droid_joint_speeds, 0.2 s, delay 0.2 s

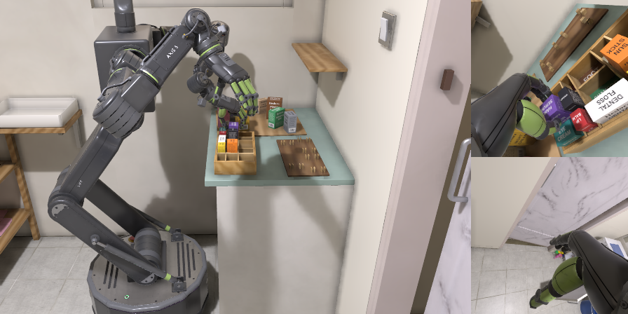R joints 142 96 -101 130 76 -111 62, 319 -443 343, -1 0 -100, 79 -62 0, 96, tips 15 -12 123, 21 106 124, 4 106 125, -13 107 122, -28 104 102. L joints 93 13 -119 127 37 -92 109, 383 27 90, 16 20 -97, -97 20 -12, 40, tips 16 -22 124, 21 -78 126, 4 -77 126, -10 -40 66, -22 -39 60. Torso joints 407. Base. Camera 171 -1453 708, 13 88 -45, 99 -15 0

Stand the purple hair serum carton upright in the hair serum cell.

[0.00, 0.00, 0.00, 0.00, 0.00, 0.00, 0.00, 0.00, 0.000, 0.000, 0.000, 0.000, 0.000, 0.000, 0.000, 0.000, 0.000, 0.000, 0.000, 0.000, 0.000, 0.000, 0.000, 0.13, 0.06, 0.18, 0.08, 0.19, -0.04, -0.10, 0.53, -0.007, -0.005, -0.001, 0.009, 0.007, 0.001, 0.007, -0.001, 0.000, 0.000, 0.000, 0.000, 0.000, 0.000, 0.000, 0.000, 0.000, 0.000, 0.00]
